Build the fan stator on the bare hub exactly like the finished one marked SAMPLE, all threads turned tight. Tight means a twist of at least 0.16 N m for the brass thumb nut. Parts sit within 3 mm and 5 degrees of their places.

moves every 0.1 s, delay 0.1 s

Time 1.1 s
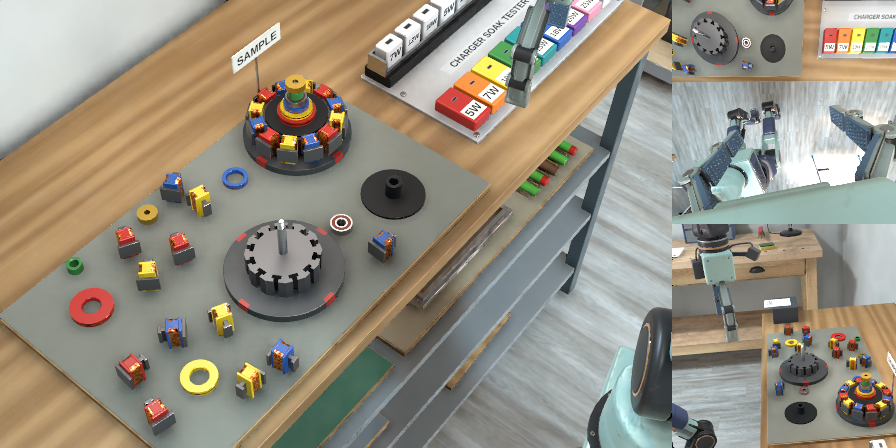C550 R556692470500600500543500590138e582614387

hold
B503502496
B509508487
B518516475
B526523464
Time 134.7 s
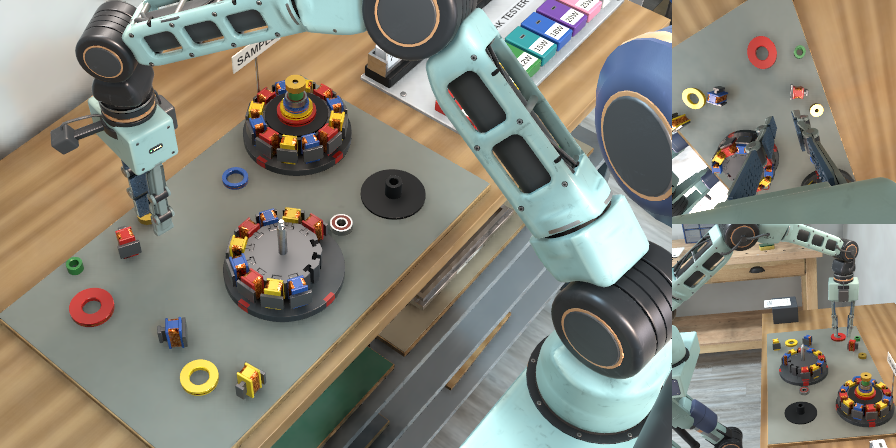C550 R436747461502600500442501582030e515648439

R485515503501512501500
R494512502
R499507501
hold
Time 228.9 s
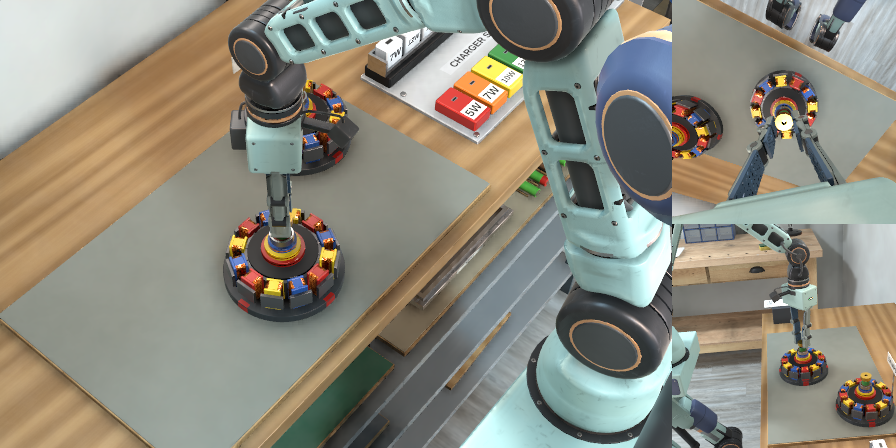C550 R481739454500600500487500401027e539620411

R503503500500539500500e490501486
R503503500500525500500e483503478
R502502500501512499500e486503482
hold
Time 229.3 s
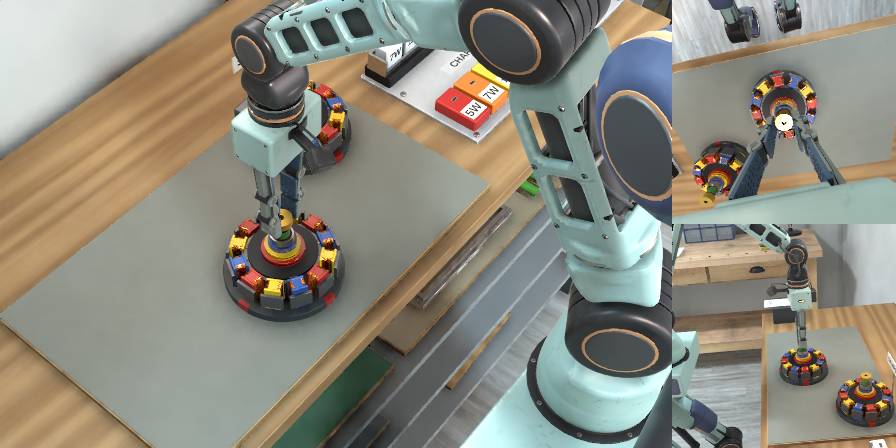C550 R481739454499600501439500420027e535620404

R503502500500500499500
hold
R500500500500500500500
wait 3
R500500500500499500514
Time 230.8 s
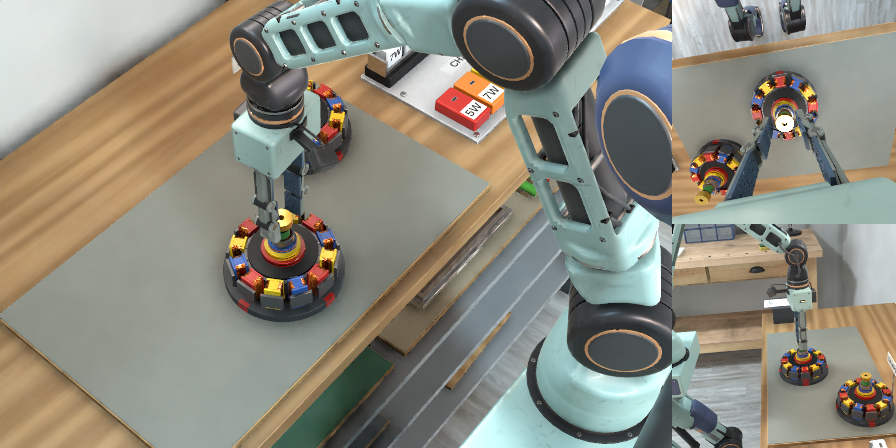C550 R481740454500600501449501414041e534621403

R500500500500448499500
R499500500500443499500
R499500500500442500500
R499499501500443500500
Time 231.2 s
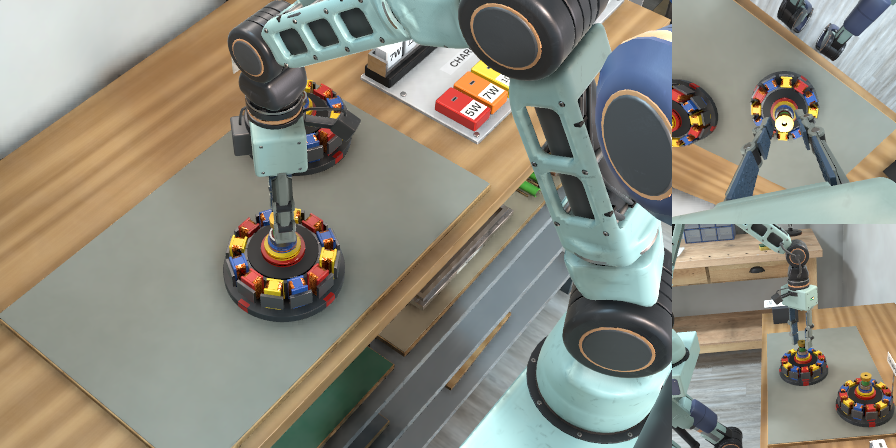C550 R481740454501600501524500403041e535620406

R500499500500443500500
R499500500500443500500
R500500500500443500500
R500500500500442499500
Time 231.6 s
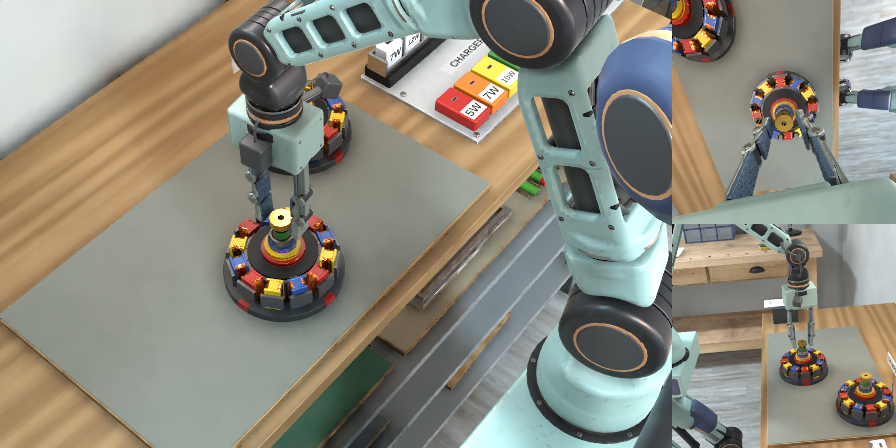C550 R481740454500600501589500455041e538620409

R500500500500443499500
R499500500499443499500
R500500499499443500500
R500500499500442500500
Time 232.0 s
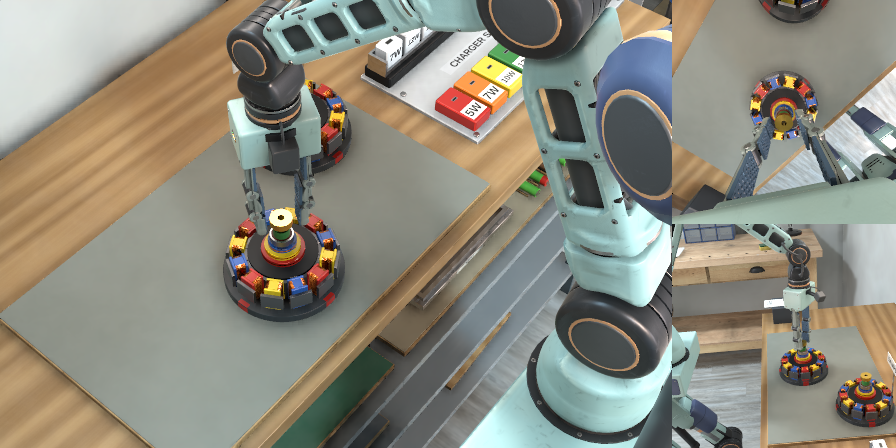C550 R481740454501600500592499538041e539620411

R501500499500442500500
R500500500500442500500
R500500500500442500500
R500500500500442500500
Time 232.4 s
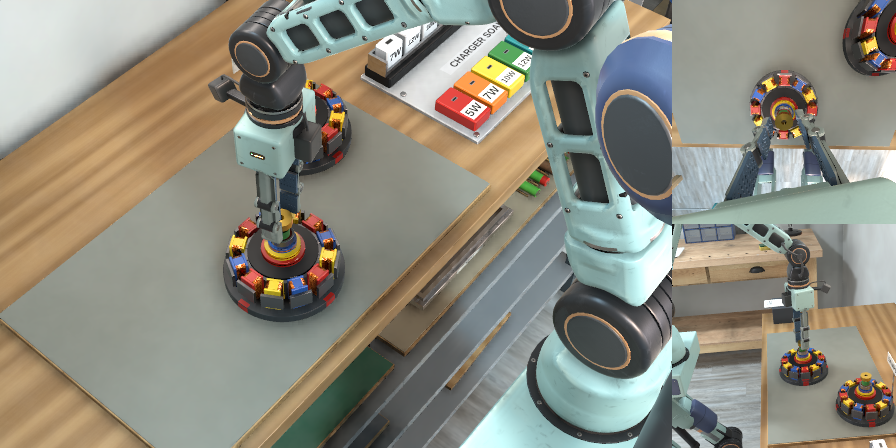C550 R481740454500600500530500595041e541620414

R500501499500443499500
R500501500500443499500
R500500500500443500500
R500499500500443500500
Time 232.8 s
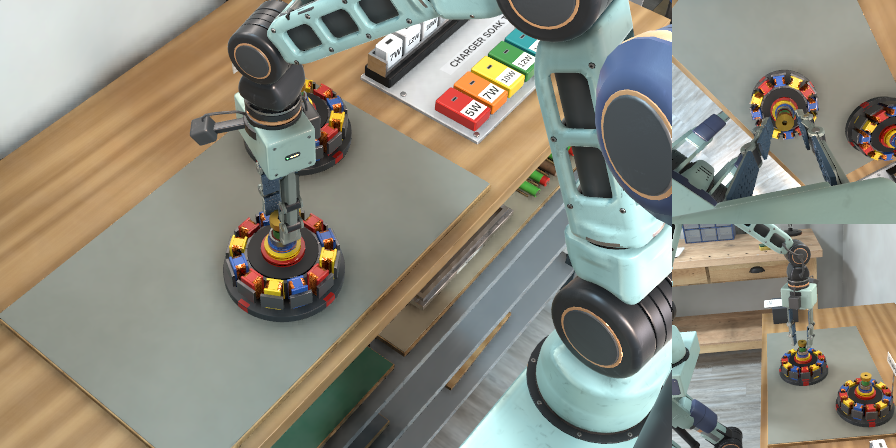C550 R481740454501600500448500585041e543620417

R500500500500441500500
R499500500500442500500
R500500500500442500500
R500500500500443499500
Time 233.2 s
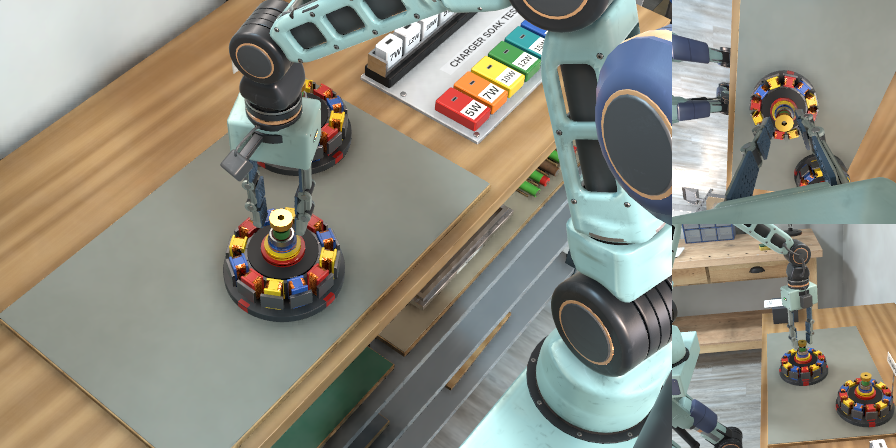C550 R481740454500600500401500515041e545620420

R500500500500443499500
R500500501500444500500
R501500500500455500500
R500500500500471500460
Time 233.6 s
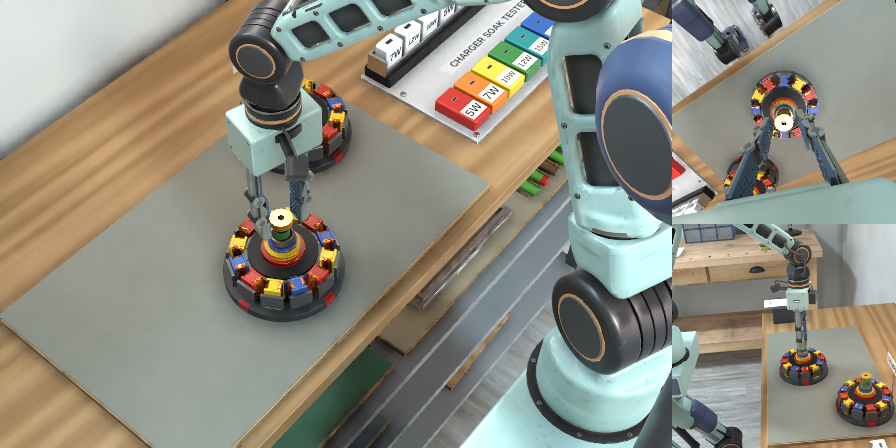C550 R481740454501600501423501436041e547621423

R500500500500485500500
hold
hold
R500500500500500500500
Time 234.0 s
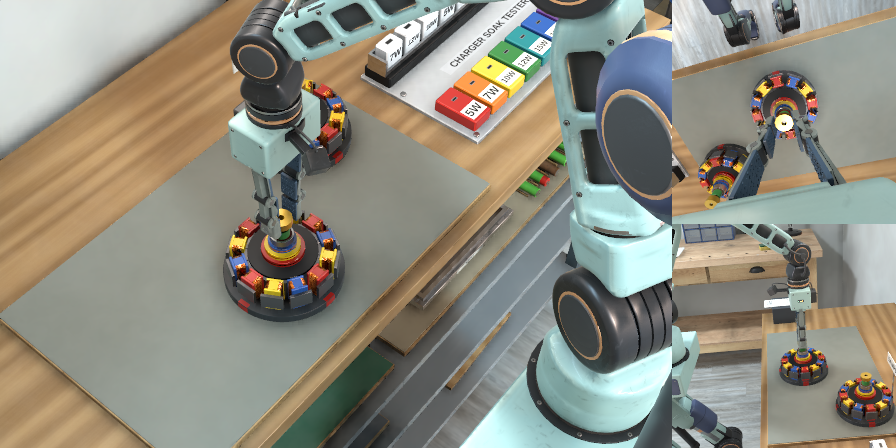C550 R481740454501600501437501422027e548621425

hold
hold
hold
R500500500500507500500
R500500500500517500500
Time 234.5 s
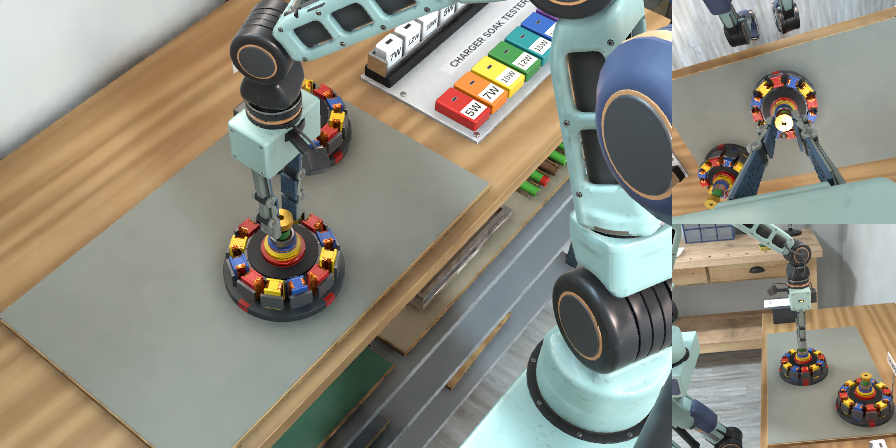C550 R481740454501600501436501423027e548621425

R500500500500532500500
R500501500500547500500
R500501500500555501500
R500501500500557501500
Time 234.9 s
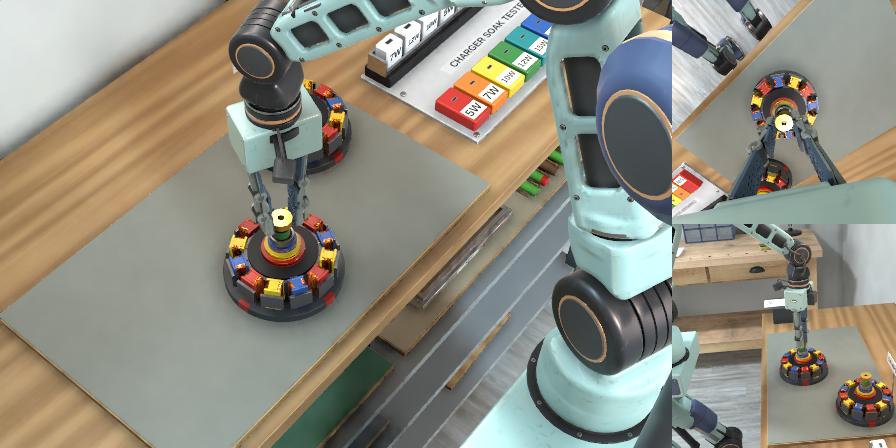C550 R481740454501600500405501468027e547621423

R500500500500558501500
R500500500500558501500
R500500500500558501500
R501500500500558501500
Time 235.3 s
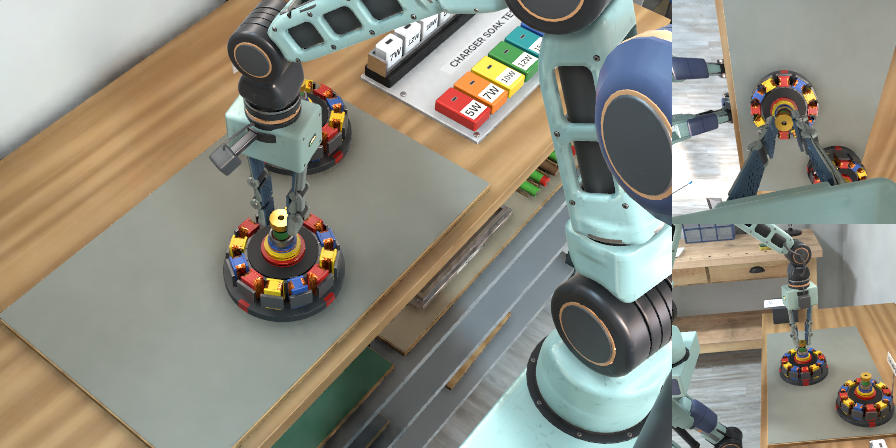C550 R481740454501600500414501551027e544621419

R501500500500557500500
R501500500500558500500
R501500500501558500500
R501500500500558500500
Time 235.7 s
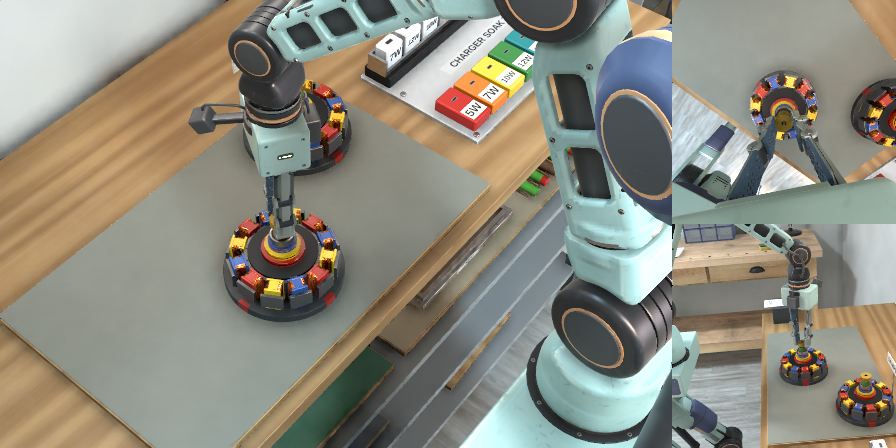C550 R481740454500600500484500599027e543620416

R501500500500557500500
R501500500501557500500
R501500500500558500500
R501500500500558500500
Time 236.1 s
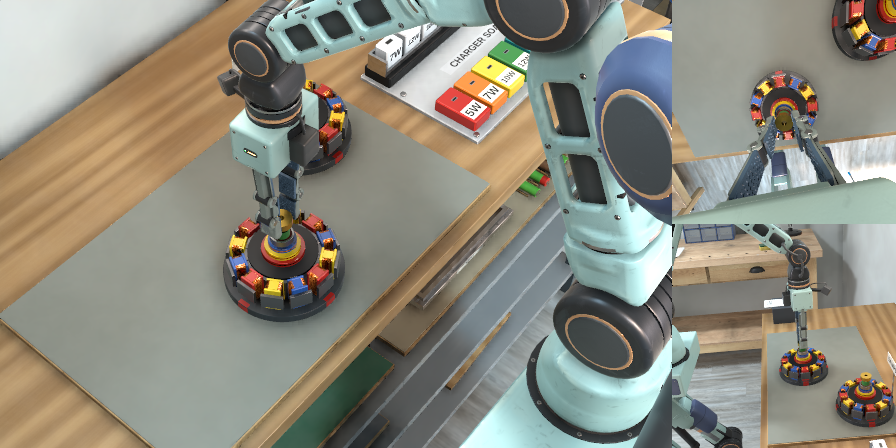C550 R481740454500600500564500577027e541620413

R501500500500558500500
R501500500500558500500
R501500500500558500500
R501500500500558500500
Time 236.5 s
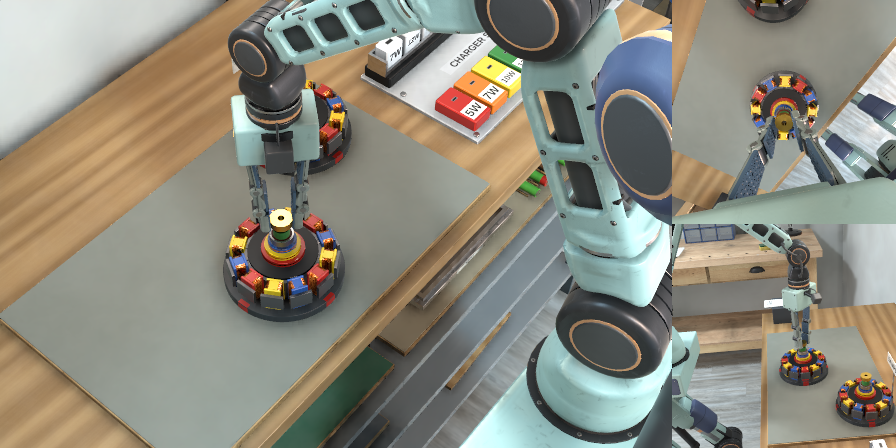C550 R481740454500600500600500501027e539620411

R501501500500557500500
R501501500500557500500
R501501500500557500500
R501501500500557500500
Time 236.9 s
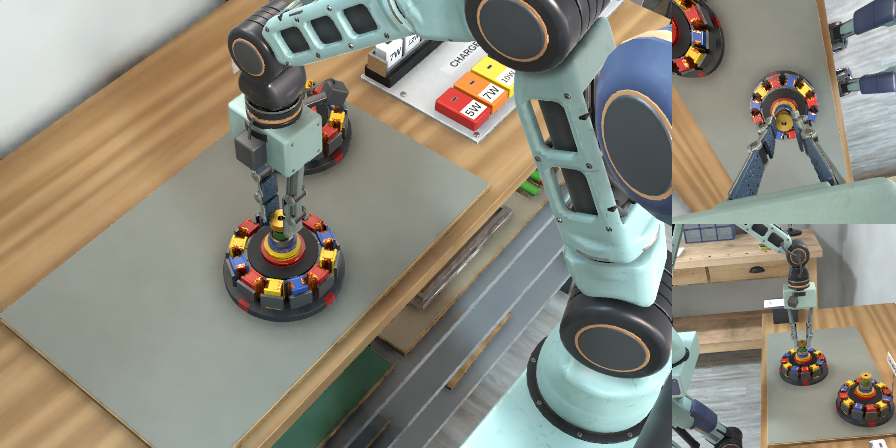C550 R481740454500600500566500425027e537620408

R501501500500557500500
R502501500500558501500
R502501500500558501500
R502501500500554500500
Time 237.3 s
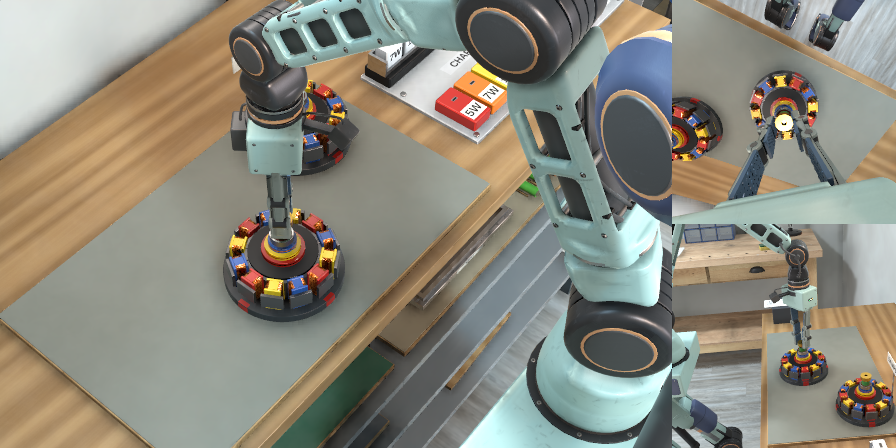C550 R481740454500600500486500401027e535620405

R502501500500539499500
R502501500500524500500
R502501501500511500500
R502501501500503499500
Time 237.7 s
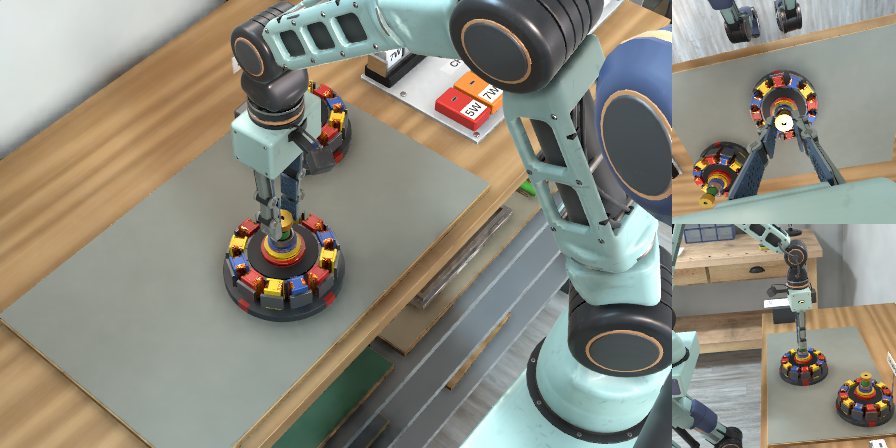C550 R481740454499600501439500421027e534621403

hold
hold
R500500500500500500500
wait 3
R500500500500499500514
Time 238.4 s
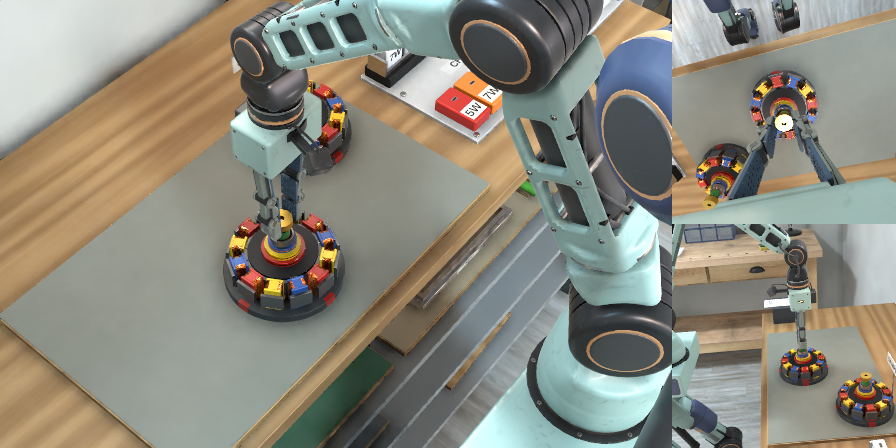C550 R481740454499600501438500422027e533621402

hold
R500500500500500500500
hold
hold
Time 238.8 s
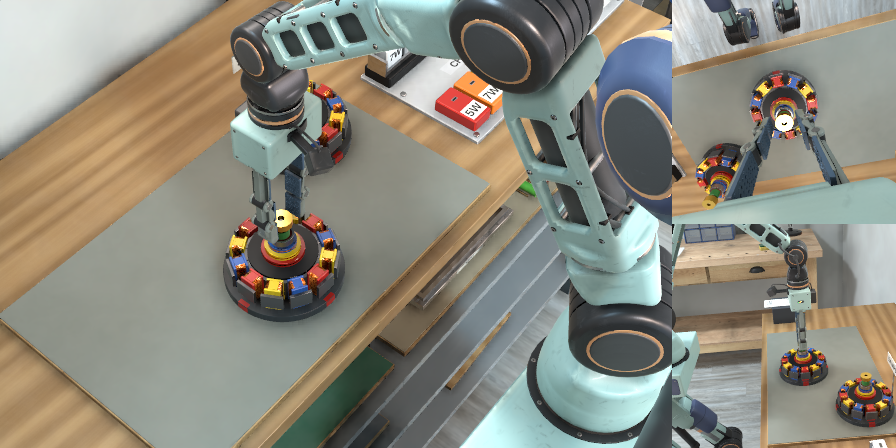C550 R481740454499600501438500421041e534621402

R501500501500494500500
R502501501500486499500
R501501501500471499500
R500500500500455500500
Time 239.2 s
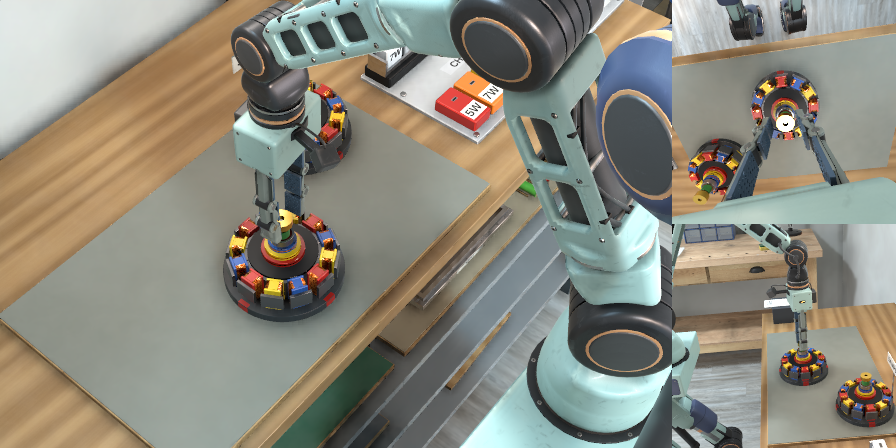C550 R481740454500600501451501413041e534621403

R499499500500447500500
R500500500500443500500
R499500500500442500500
R499500501500442499500
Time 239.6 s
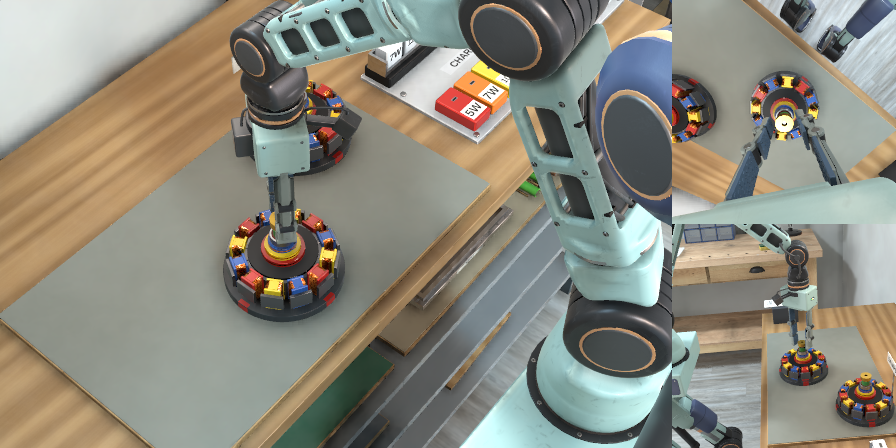C550 R481740454500600500529500404041e536620406

R499499500500442499500
R499500500500443500500
R500500500500443500500
R500500500500443500500
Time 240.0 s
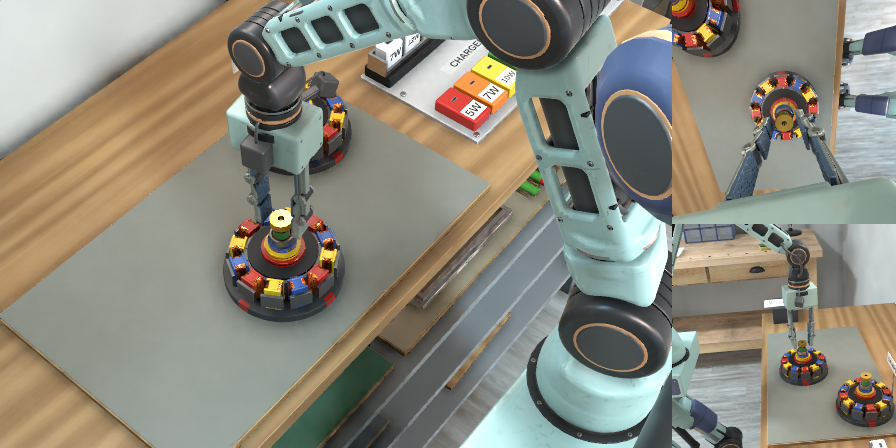C550 R481740454500600501592500460041e537620409

R500500500500443500500
R500500500500442500500
R500500499500443499500
R500500499500442499500
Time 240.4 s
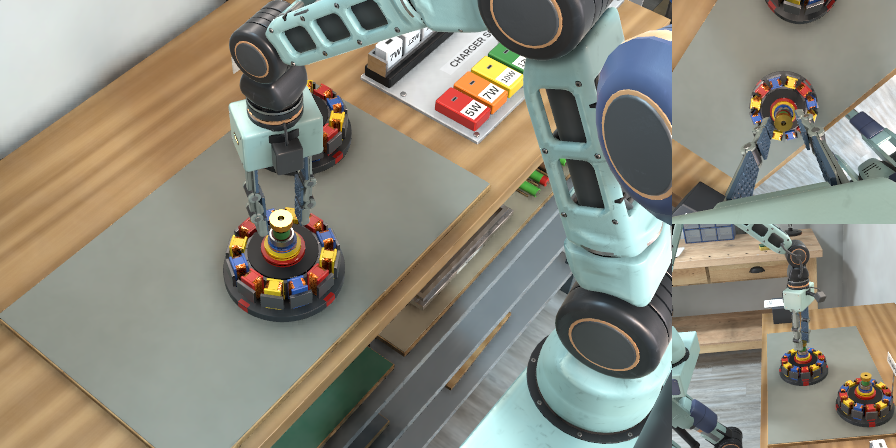C550 R481740454500600501590500543041e539620411

R500500499499441500500
R500500500499442500500
R500500500500442500500
R500500499500443500500
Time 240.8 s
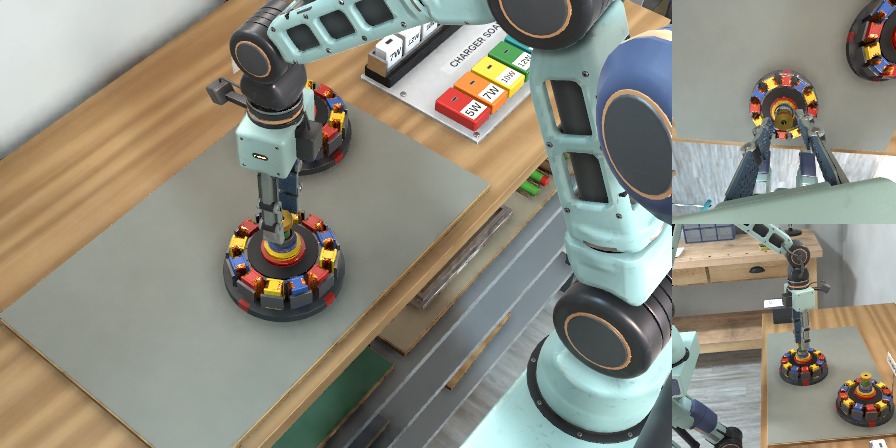C550 R481740454500600500525500597041e541620414

R500500499500442500500
R500500500500442500500
R500500500500442500500
R500500500500442500500
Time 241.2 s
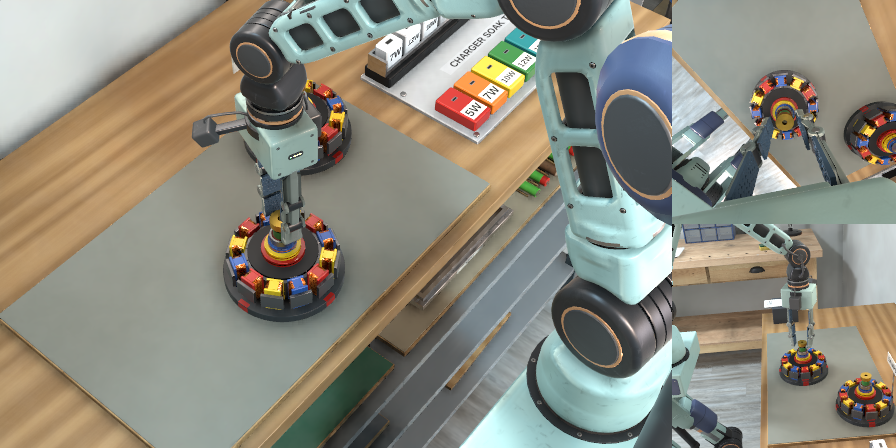C550 R481740454500600500442500582041e543620417

R500500500501442500500
R500500500501441500500
R500500500500442499500
R500500501500443499500
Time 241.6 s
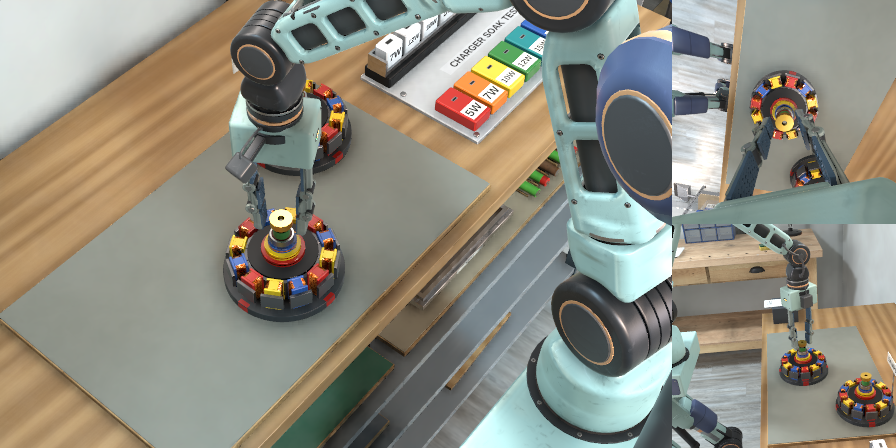C550 R481740454500600501400500509041e545620420

R500500501500443500500
R500500500500444500500
R500500500500458500500
R500500500500473500460
